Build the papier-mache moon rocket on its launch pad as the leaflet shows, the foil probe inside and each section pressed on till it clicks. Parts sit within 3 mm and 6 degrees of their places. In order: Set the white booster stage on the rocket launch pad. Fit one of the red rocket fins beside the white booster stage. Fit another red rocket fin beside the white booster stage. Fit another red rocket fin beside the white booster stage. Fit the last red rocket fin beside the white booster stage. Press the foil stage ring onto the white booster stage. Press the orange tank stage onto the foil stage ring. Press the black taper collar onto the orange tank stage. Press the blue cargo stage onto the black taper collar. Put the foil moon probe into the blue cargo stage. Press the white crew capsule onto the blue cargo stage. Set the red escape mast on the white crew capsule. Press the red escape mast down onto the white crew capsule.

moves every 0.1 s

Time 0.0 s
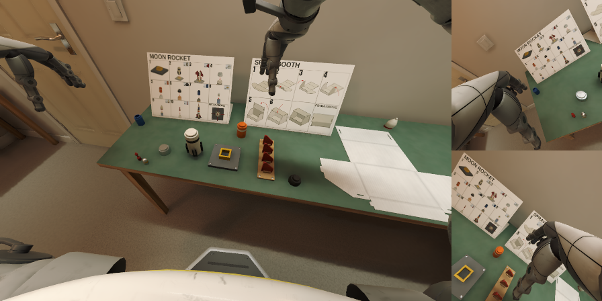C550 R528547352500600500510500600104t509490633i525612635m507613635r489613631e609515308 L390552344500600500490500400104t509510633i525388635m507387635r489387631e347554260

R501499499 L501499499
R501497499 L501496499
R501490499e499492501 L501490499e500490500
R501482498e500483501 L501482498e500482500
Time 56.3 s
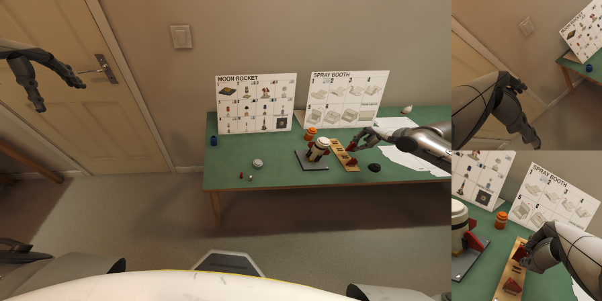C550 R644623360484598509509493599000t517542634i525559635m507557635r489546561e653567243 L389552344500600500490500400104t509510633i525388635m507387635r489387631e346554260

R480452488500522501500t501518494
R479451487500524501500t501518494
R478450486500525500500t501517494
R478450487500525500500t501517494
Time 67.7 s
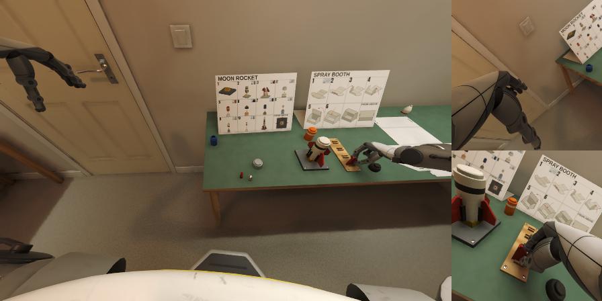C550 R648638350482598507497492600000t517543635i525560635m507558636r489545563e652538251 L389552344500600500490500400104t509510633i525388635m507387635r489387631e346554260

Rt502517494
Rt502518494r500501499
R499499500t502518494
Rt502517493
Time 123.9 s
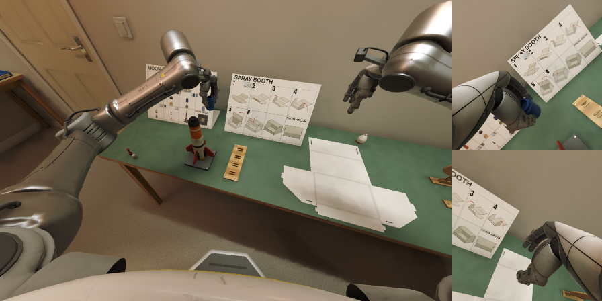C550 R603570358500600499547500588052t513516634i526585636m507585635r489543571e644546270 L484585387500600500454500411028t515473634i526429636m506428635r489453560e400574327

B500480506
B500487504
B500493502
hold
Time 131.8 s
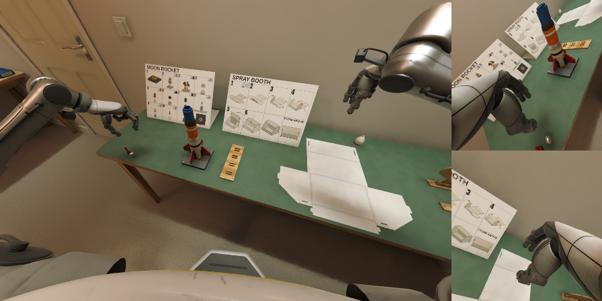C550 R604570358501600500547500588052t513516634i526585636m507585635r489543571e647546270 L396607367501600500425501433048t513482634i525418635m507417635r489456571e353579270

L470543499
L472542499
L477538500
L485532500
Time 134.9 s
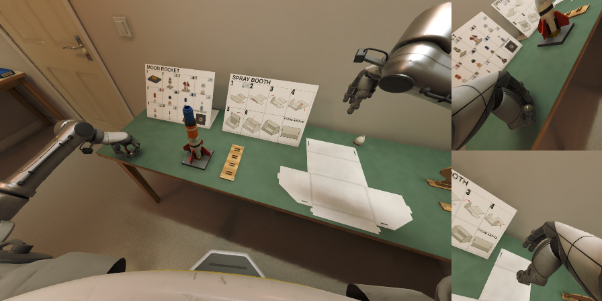C550 R604570358501600499547500588052t513516634i526585636m507585635r489543571e647546270 L385642366501600500425500433021t515468634i525431636m507431635r489456571e357594264

Lt501496500i500506500m500505500
L500499500t501496500i500506500m500505500
Lt501496500i500506500m500505500
L500499499t500499500i500502500m500501500
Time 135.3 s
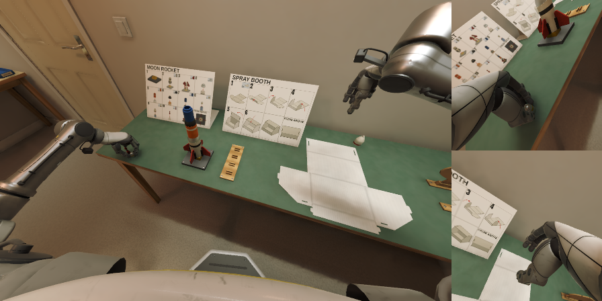C550 R604570358501600499547500588052t513516634i526585636m507585635r489543571e647546270 L385642366501600500425500433014t516466635i526437636m507435636r489456571e358594265

Lt501494499i499502499m499502499
Lt501490497i499504498m499504498r500500497
Lt501490497
Lt501490497i499506498m500506498r500500497
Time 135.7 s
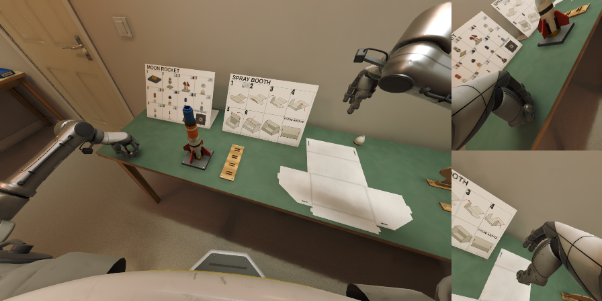C550 R604570358501600499547500588052t513516634i526585636m507585635r489543571e647546270 L385642366501600500425500433012t516464634i526437636m506435636r489456569e358594264

Lt501490498r500500497
Lt501490498r500500497
Lt501490498r500500497
L500498499t501490497r500499497
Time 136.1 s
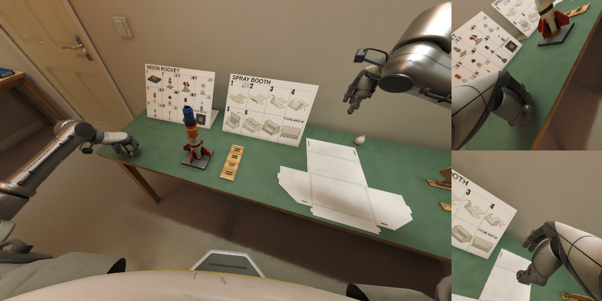C550 R604570358501600499547500588052t513516634i526585636m507585635r489543571e647546270 L385642366501600500425500433012t516465635i525438635m507436636r489456565e357594264

L500494499
L502487499t501490497r500499497
L507477497500501501500t501490497
L513469494500502501500t500490497i499505499r500499498
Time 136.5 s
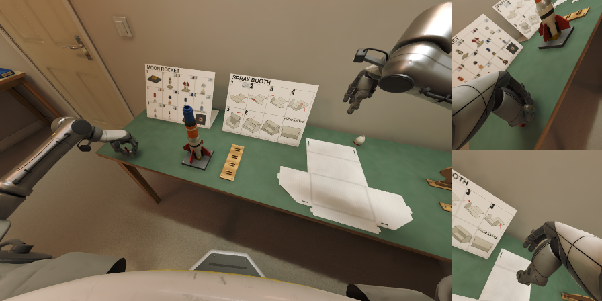C550 R604570358501600499547500588052t513516634i526585636m507585635r489543571e647546270 L386637365500600500425500434012t516465635i526438635m507436636r489455562e356591264

L522463489500504500500t500490497e495490501
L531461486500506499500t500490497r500499499
L536461484500508499500t500490497
L539460483500508500500t500490497
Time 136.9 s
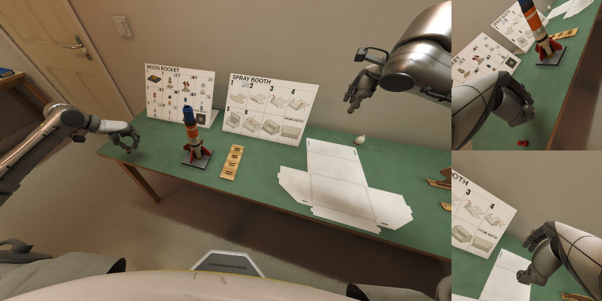C550 R604569358501600499547500588052t513516634i526585636m507585635r489543571e647546270 L398621360500600501420500440012t516465634i526438636m507436636r489454560e354586264

L539460483499508500500t500490497
L540459483499508499500t500490497
L540459485499508499500t500490497
L540460487500508499500t500490497
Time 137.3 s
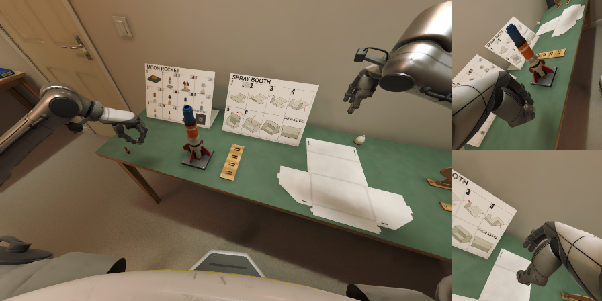C550 R604569358501600499547500588052t513516634i526585636m507585635r489543571e647546270 L414604354499600500414499449012t516465634i526438636m507436636r489454560e353579269

L541461494500508499500t500490497
L542462501499508499500t500490497
L543463508499508499500t500490497
L544463511500508499500t500490497
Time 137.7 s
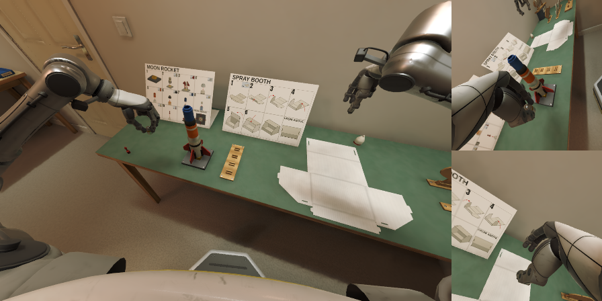C550 R603569358501600499547500588052t513516634i526585636m507585635r489543571e647546270 L432588354499600500409499460012t516465634i526438636m507436636r489454560e358573285

L544463512500507499500t500490497
L544463512500507499500t500490497
L544463512501508499500t500490497
L543464512501508499500t500490497
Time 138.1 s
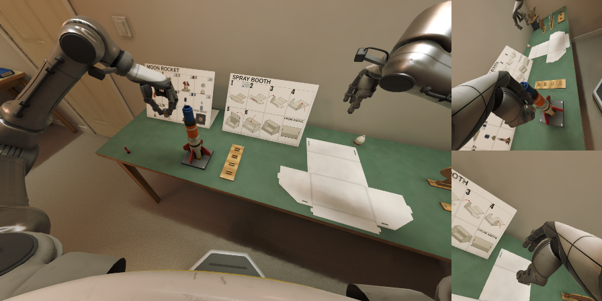C550 R603569358501600499547500588052t513516634i526585636m507585635r489543571e646546270 L451573359500600500405499470012t516465634i526438636m507436636r489454560e370567305

L539469510500507499500t500490497
L534476508500506499500t500490497
L523489505501504500500t499490497
L512502503t499490497
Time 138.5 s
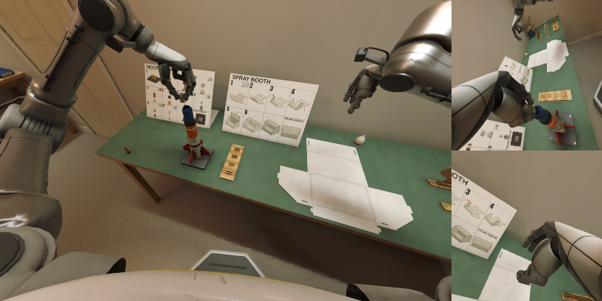C550 R603570358501600499547500588052t513516634i526585636m507585635r489543571e646546270 L465563363499600499402499479012t516465634i526438636m507436636r489454560e382562317

L503508500t499490497
L500508499500500499500t499490497
L499505499t499490497
Lt499490497
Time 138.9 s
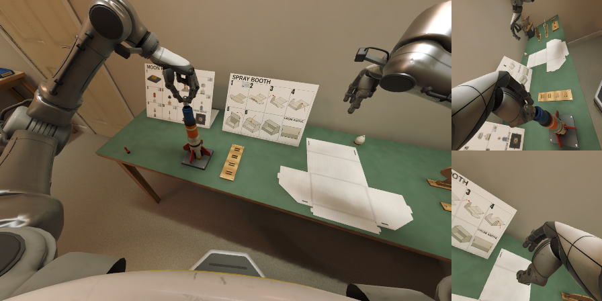C550 R603569358501600500547500588052t513516634i526585636m507585635r489543571e647546270 L466567363500600499402500479012t516465634i526438636m507436636r489454560e383564318

Lt499490497
Lt499490497
Lt499490497
Lt499490497
Lt499490497
L499500499t499490497
Lt499491497
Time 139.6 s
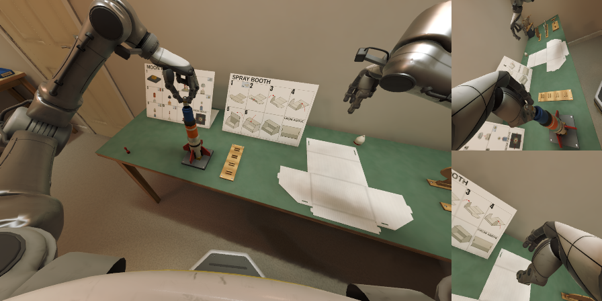C550 R603569358501600499547500588052t513516634i526585636m507585635r489543571e646546270 L466567363500600500402500479012t516465634i526438636m507436636r489454560e382564317

L499499499t499491497
Lt499490497
Lt499490498
L500500497504500500500t499490498
L500502495510500502500t499490498e497507496
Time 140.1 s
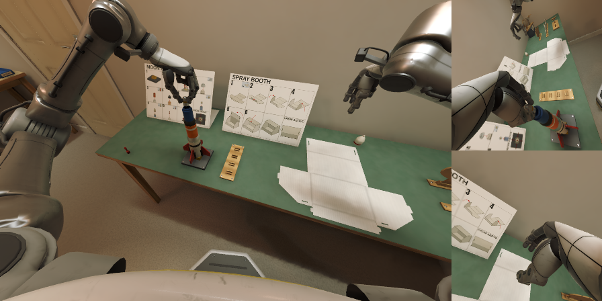C550 R603569358501600499547500588052t513516634i526585636m507585635r489543571e646546270 L466567363500600502402500479012t516465634i525438636m507436636r489454560e382564317

L500503494514500503500t499490497
L500503494514500502500t499490497
L500504495509500501500t499490497
L500504497504500501500t498490497
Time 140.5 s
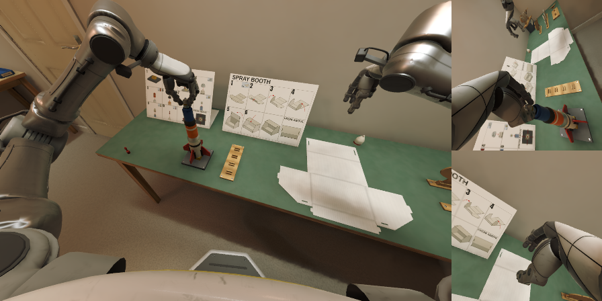C550 R603569358501600500547500588052t513516634i526585636m507585635r489543571e646546270 L466569362497598520402501479012t516465634i525438636m507436636r489454560e379567314

L500503498t498490497
L500501497t498490497
L500500497497501499500t498490497
L499500500492501498500t498490497
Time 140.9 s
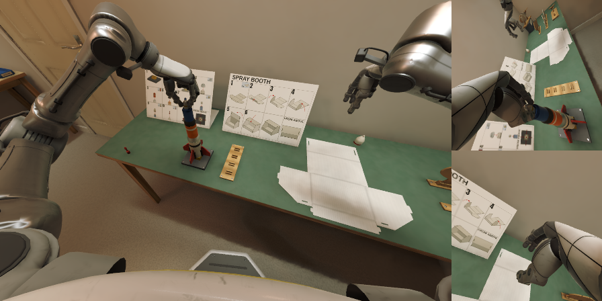C550 R603570358501600500547500588052t513516634i526585636m507585635r489543571e646546270 L466570361497598517402501480012t516465634i525438636m507436636r489454560e379568314

L499500503488500497500t498490497
L498500504487500497500t498490497
L498501503490500498500t498490497
L499501502495500499500t498490497
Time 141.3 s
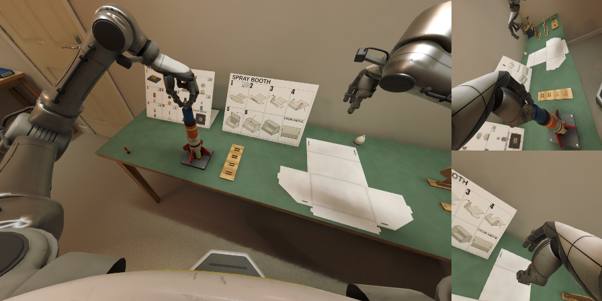C550 R603570358501600499547500588052t513516634i526585636m507585635r489543571e646546270 L466571362500600501402501480012t516465634i525438636m507436636r489454560e381567316

L500502501498499500500t498490497
L499503500t498490497
L499502499500500500500t498490497
Lt498491497
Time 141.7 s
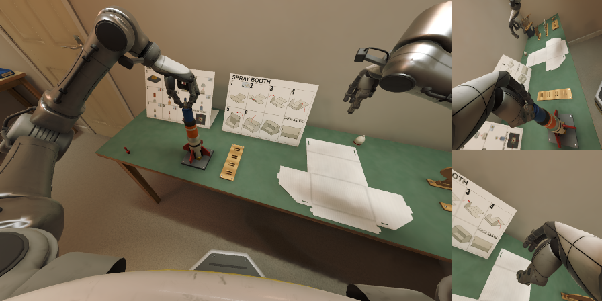C550 R603569358501600500547500588052t513516634i526585636m507585635r489543571e646546270 L466572363500600500402500479012t516465634i525438636m507436636r489454560e381568316

Lt498490498
L500500499t498490498
Lt498490498
R504502499 Lt499495498i500502499m500502499
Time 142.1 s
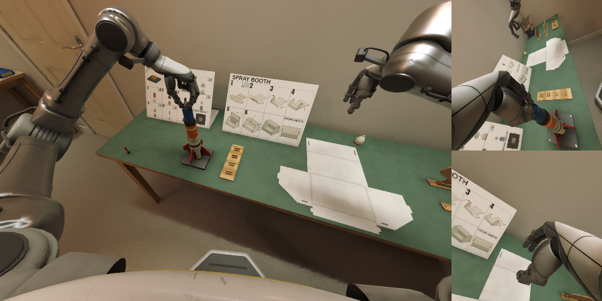C550 R604570358501600500547500589052t513516634i526585636m507585635r489543571e646546270 L466572363500600500402500479012t516465635i525438636m507436636r489454560e382568316

R511508499500502500500t500506500i499496500m500497500r500500499 L499499499t500500499i500499500m500500501
R523517498500503500500t500501500i499498500m500499500r500500501 Lm500499500
R534525497500504500500t500504500i499498500m500498500r500500501 Lt500501500m500499500
R542531497500505500500t500499500 Li500499500m500498500
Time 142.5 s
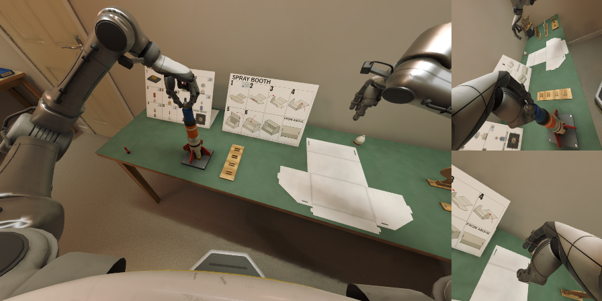C550 R615578358500600499551501586047t514520634i525583636m507583635r489543572e649548263 L466572363501600500402500479015t516467634i526437636m507435636r489454560e382568316

R545533497501506500500 Lt500501500i500498500
R545534498501507500500t500499500i501500500r500500499 L500495499t499504500i500494500m500494500r500500501
R545533501501507500500 L499489499t499507500i500490500m500490500r500502505
R545531507501506499500 L499480499t499505500m500493500r500501506
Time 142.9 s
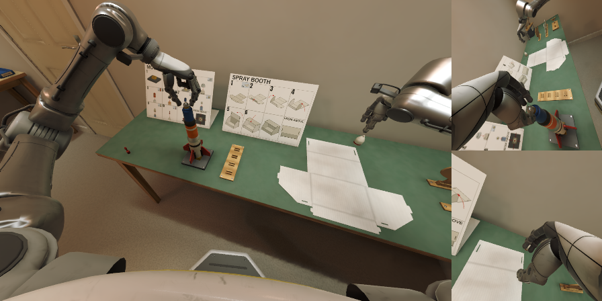C550 R634593358500600499559501581047t513519634i526582636m507582635r489543571e652551254 L466569363500600500402500479028t515472635i526429636m507427636r489455563e382566317

R543529515500506499500 L499469499500499500500t500501500i500496500m500498500r500501506
R542527521500506499500e495518515 L499465499500498500500r500501506
R542525525501506499500e493519520 L499470499500497500500
R542524527501506499500e491519523 L499480499500497500500r500501503
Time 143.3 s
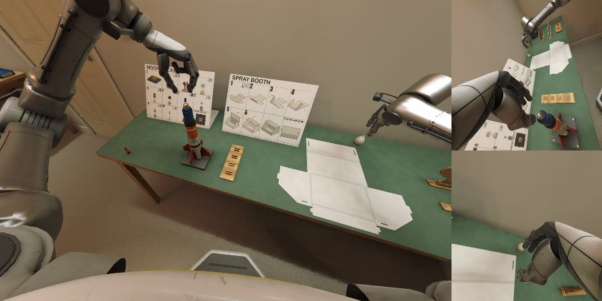C550 R653605367500600499565501576047t513519634i526582636m507582635r489543571e650557258 L466556363500600500403500476029t515472634i526427636m507427636r489456570e383558319

R542524528501506499500 L499491499
R541523528502506499500
R541524528502507499500
R536523525501506499500
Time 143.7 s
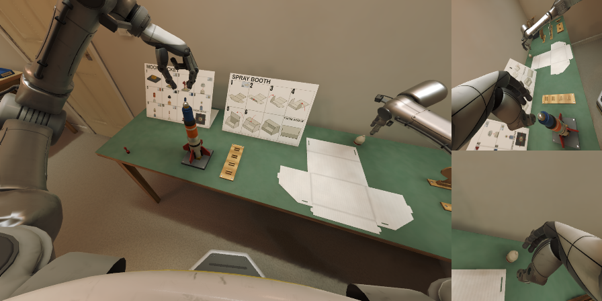C550 R671615379499600499572502569047t513519634i526582636m507582635r489543571e645565270 L466554363500600500403500475029t515472634i526427636m507427636r489457571e384557320

R528524520501504499500
R518520513501503498500
R508515506
R501508501
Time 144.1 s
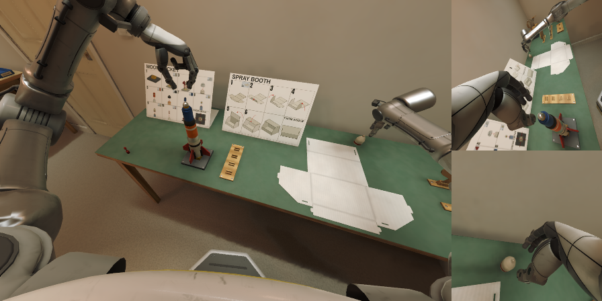C550 R678624383500600499574501567047t513519634i526582636m507582635r489543571e639570279 L466554363500600500403500475029t515472634i526427636m507427636r489457571e383557319

R498503500
L499499499
hold
hold
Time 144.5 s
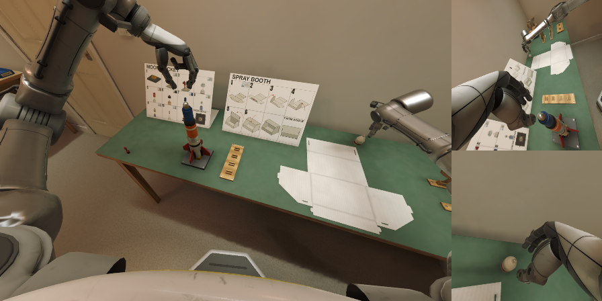C550 R678624384500600499574500567047t513519634i526582636m507582635r489543571e639571279 L466554363500600500403500475029t515472634i526427636m507427636r489457571e384557319

hold
R496503502
R494508505
R495517505
R496525503
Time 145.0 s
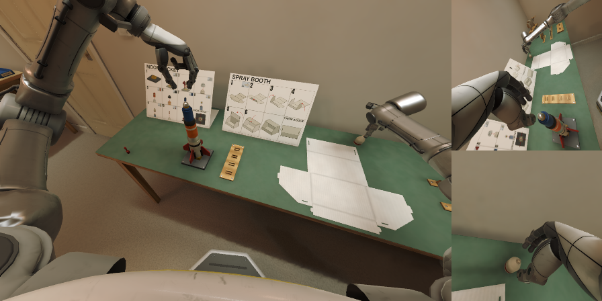C550 R677628386500600499574500567047t513519634i526582636m507582635r489543571e637573281 L466554363500600500403500475029t515472634i526427636m507427636r489457571e384557319

R498528501
R498527499
R499520499
R499513499
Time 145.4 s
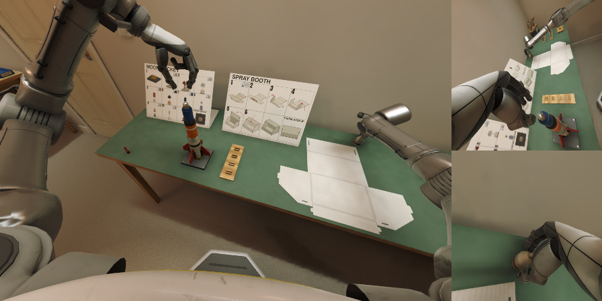C550 R677640386500600499574500567047t513519634i526582636m507582635r489543571e633579283 L466554363500600500403500475029t515472634i526427636m507427636r489457571e383557319

R499505499
hold
hold
R499499498t500501500i500498500m500499500
R499499497t501505500i500494500m500495500
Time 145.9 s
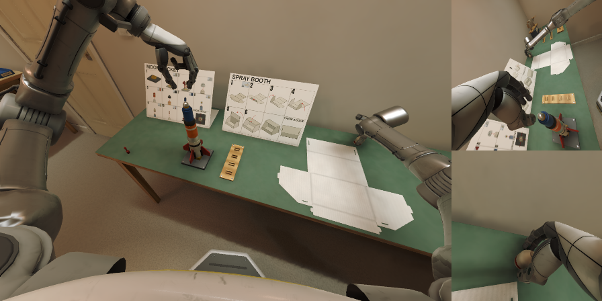C550 R677642386500600499574500567047t513519634i526582636m507582635r489543571e633580283 L466554363500600500403500475029t515472634i526427636m507427636r489457571e384557319

hold
Ri500494500m500495500
Rt500503500i500494500m500495500
Rt500503500i500494500
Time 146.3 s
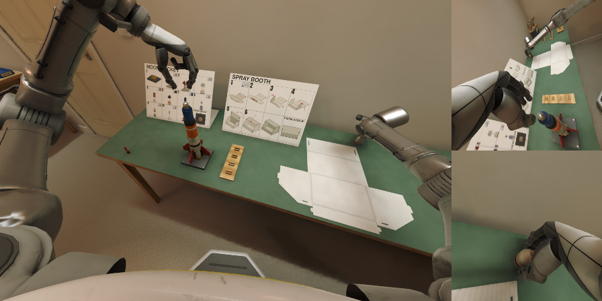C550 R677642386500600499574500567035t514524634i526574636m507576635r489543571e633580283 L466554363500600500403500475029t515472634i526427636m507427636r489457571e384557319

Rt500503500i500494500m500495500
Rt500499500i499499499m500495500
Rm500495500
Rt500504500i499496500m500500499
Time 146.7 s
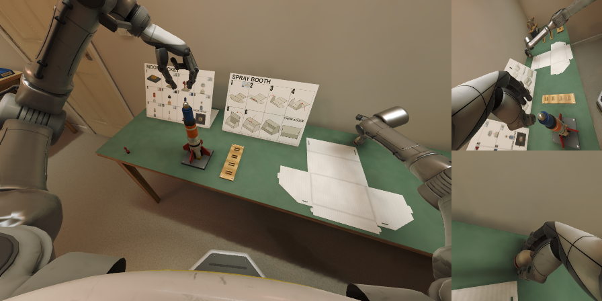C550 R677642386500600499574500567032t514523634i525571635m507570635r489543571e633580283 L466554363500600500403500475029t515472634i526427636m507427636r489457571e384557319

Rt501512498i500493499m500499499r500500498
Rt501513498m500498499r500500497
R499499499t501513497i499493498m500496499r500500497
Rt501513497i498492498m500495498r500500497
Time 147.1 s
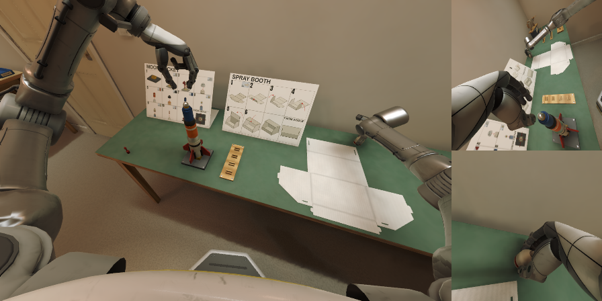C550 R677642386500600499574500567029t514525634i526570636m507571635r489544568e633580283 L466554363500600500403500475029t515472634i526427636m507427636r489457571e384557319

Rt501513497r500500497
Rt501513497r500500497
Rt501513497r500501497
Rt501514497r500501497
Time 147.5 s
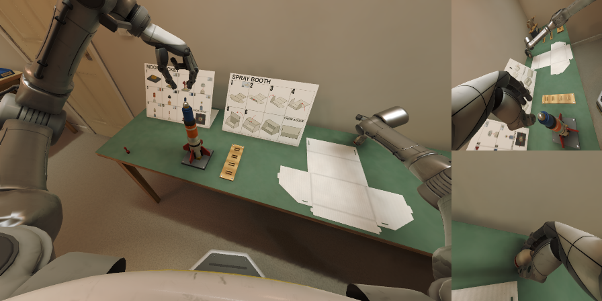C550 R677642386500600499574500567029t514526634i526570636m507571635r489544565e633580283 L466554363500600500403500475029t515472634i526427636m507427636r489457571e384557319

Rt501514497i499491497r500501497
R499497499t501514497 L498499498t500499500i500501500m500501500
R499491499t501515497r500501498e499495502 L491499495
R499481499t501515497m500495499e502490501 L482499490
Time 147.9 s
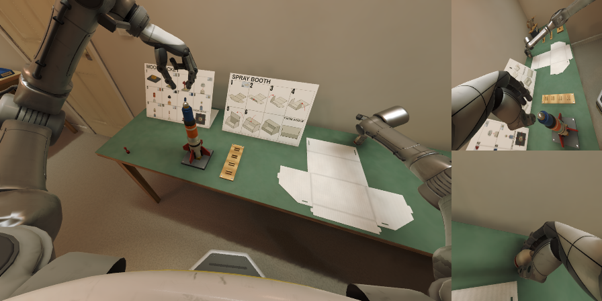C550 R677641386500600499574500567029t514525634i526570635m507571635r489545562e634579283 L465554362500600500403500475028t515472634i526427636m507427636r489457571e382557318

R498468498t501516497i498490498r500502499e506484499 L470499484
R498457498t501516496m499494498 L459499478
R499450499t501517496i498489497 L452499475
R499447499t502517496 L449500474
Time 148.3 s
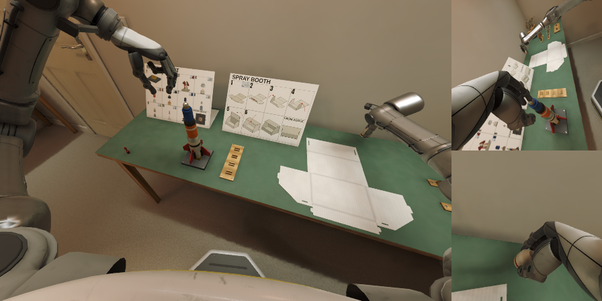C550 R676628386501600500574500567028t515526634i526570636m507571635r489547560e637571281 L452554356501600501403501475027t515471634i526428636m507428636r489457571e370557307

R499448499t501517496 L448500474
R499448499t501517496 L448501474e473500460
R496450499t501517496 L449504474499500501500
R492451499500498500500t501517496 L450509474
